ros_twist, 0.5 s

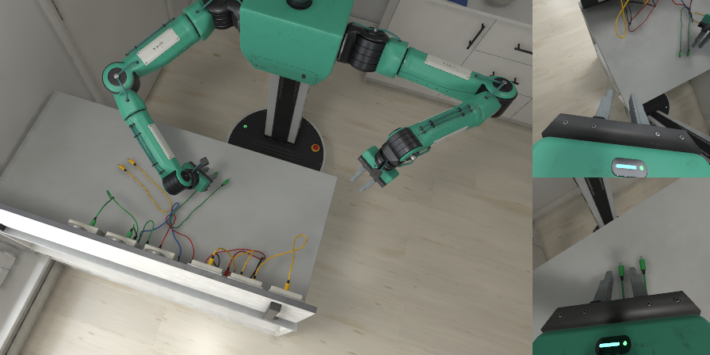R 495 -157 66, -59 27 -76, 42 91 -1, 31. L 475 342 323, 27 -29 -92, -57 -82 9, 31. Base. Camera 1031 149 1468, -39 -7 -92, -30 95 6

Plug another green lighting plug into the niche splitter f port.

right_twist: {linear: {x: -0.016, y: 0.002, z: -0.032}, angular: {x: -0.01, y: -0.01, z: -0.02}}
right_gripper: {position: 0.031}
left_twist: {linear: {x: 0.000, y: 0.000, z: 0.000}, angular: {x: 0.00, y: 0.00, z: 0.00}}
left_gripper: {position: 0.031}
cmd_vel: {linear: {x: 0.000, y: 0.000}, angular: {z: 0.000}}
